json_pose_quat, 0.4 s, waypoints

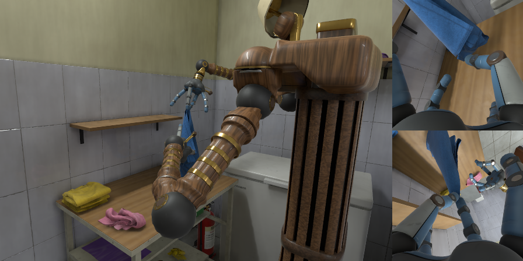R 632 -104 491, 0 46 -89, -21 87 45, 0, tips 0 -10 181, 116 0 177, 0 7 183, -116 0 177. L 549 75 258, 53 -76 -38, -82 -57 0, 50, tips 0 35 179, 146 0 157, 0 -35 179, -146 0 158. Base. Camera -207 993 592, 57 -80 -17, -81 -58 3
{"right": {"position": [0.632, -0.104, 0.491], "rotation": [0.027, -0.103, 0.966, 0.236], "gripper": 0.000, "thumb": [0.000, -0.010, 0.181], "index": [0.116, 0.000, 0.177], "middle": [0.000, 0.007, 0.183], "ring": [-0.116, 0.000, 0.177]}, "left": {"position": [0.549, 0.075, 0.258], "rotation": [0.256, 0.737, -0.386, 0.493], "gripper": 0.050, "thumb": [0.000, 0.035, 0.179], "index": [0.146, 0.000, 0.157], "middle": [0.000, -0.035, 0.179], "ring": [-0.146, 0.000, 0.158]}, "base": [0.000, 0.000, 0.000]}

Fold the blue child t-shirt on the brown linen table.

{"right": {"position": [0.634, -0.107, 0.493], "rotation": [-0.004, 0.038, 0.972, 0.231], "thumb": [0.000, 0.003, 0.174], "index": [0.116, 0.000, 0.176], "middle": [0.000, -0.012, 0.173], "ring": [-0.116, 0.000, 0.176]}, "left": {"position": [0.550, 0.063, 0.256], "rotation": [0.252, 0.736, -0.365, 0.512]}}
